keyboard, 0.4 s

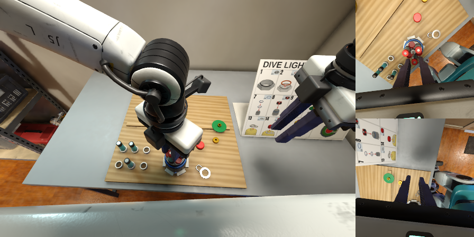R 256 298 168, 0 100 0, -7 0 -100, 25. L -19 363 141, 0 100 0, 77 0 -64, 25. Base. Head -2 55. Camera 1323, 0 82 57, 100 0 0

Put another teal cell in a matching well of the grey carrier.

L> r4 e1 z7
